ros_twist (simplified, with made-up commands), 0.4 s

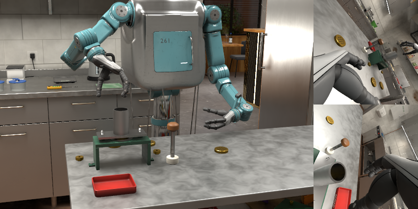R 504 -417 273, 32 -17 -93, 61 79 6, 79, tips 15 0 125, 21 94 126, 4 94 126. L 326 70 97, -37 -92 13, -87 39 31, 96, tips 15 12 123, 21 -106 124, 4 -106 125. Base. Camera 1802 -787 556, -90 37 -23, 38 92 1

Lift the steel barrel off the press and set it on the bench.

right_twist: {linear: {x: -0.080, y: 0.098, z: -0.074}, angular: {x: -0.09, y: 0.12, z: 0.38}}
right_gripper: {position: 0.079}
right_thumb: {thumb_x: 0.000, thumb_y: 0.000, thumb_z: 0.000}
right_index: {index_x: 0.000, index_y: 0.000, index_z: 0.000}
right_middle: {middle_x: 0.000, middle_y: 0.000, middle_z: 0.000}
left_twist: {linear: {x: 0.000, y: 0.000, z: 0.000}, angular: {x: 0.00, y: 0.00, z: 0.00}}
left_gripper: {position: 0.096}
left_thumb: {thumb_x: 0.000, thumb_y: 0.000, thumb_z: 0.000}
left_index: {index_x: 0.000, index_y: 0.000, index_z: 0.000}
left_middle: {middle_x: 0.000, middle_y: 0.000, middle_z: 0.000}
cmd_vel: {linear: {x: 0.000, y: 0.000}, angular: {z: 0.000}}
